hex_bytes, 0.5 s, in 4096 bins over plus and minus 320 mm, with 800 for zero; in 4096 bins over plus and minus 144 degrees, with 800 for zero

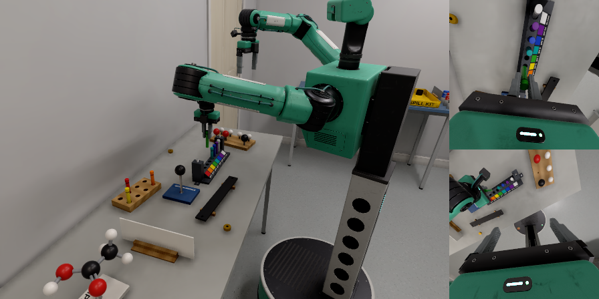R 107 246 1308, 0 100 0, 60 0 80, 110. L -73 541 1216, 0 100 0, 95 0 -32, 16. Base. Camera 722, 1 45 89, 100 -2 0

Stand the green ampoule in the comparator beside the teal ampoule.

8027FD8018008008000008368209148047FF7FFE4F800800800
